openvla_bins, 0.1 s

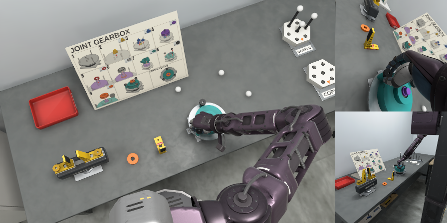R 118 68 1144, 0 32 95, -90 -41 14, 20, tips 12 21 104, 20 54 106, 5 53 105, -8 35 48, -18 35 43. Base. Camera 1207, 0 -32 -95

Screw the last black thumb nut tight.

127 128 128 128 118 96 81 128 126 128 128 130 128 128 130 128 128 128 128 128 128 128 128 128 128
